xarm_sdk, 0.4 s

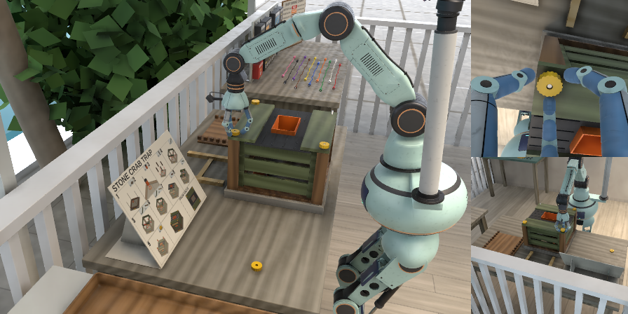R 551 10 277, -1 0 -100, -34 -94 0, 42, tips 0 -29 147, 25 15 146, -25 14 146. Base. Camera 164 1430 951, 23 -85 -47, -96 -27 3
arm.set_servo_cartesian([550.8, 9.5, 277.0, -179.9, 0.5, -19.7])
arm.set_gripper_position(249)
arm.move_thumb(0.0, -28.9, 146.6)
arm.move_index(25.1, 14.6, 146.5)
arm.move_middle(-24.9, 14.2, 146.4)
base.move(0.0, 0.0, 0.0)

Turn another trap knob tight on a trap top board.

arm.set_servo_cartesian([550.7, 9.4, 276.6, -179.5, 0.5, 34.7])
arm.set_gripper_position(257)
arm.move_thumb(0.0, -29.5, 146.8)
arm.move_index(26.0, 15.1, 146.5)
arm.move_middle(-25.6, 14.8, 146.4)
base.move(-0.1, -0.1, 0.0)
